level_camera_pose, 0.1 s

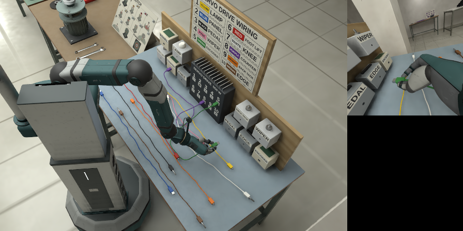R 189 1256 753, 74 53 41, 44 8 -90, 4, tips 15 34 124, 16 60 125, 6 45 63. Base. Camera 2158, 0 80 59, 100 0 0
R547814438574553541544508410004t500500500i500500500m500500500 B500500500

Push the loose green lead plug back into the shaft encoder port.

R547814438574553541544508410000t501508498i501493498 B448498544
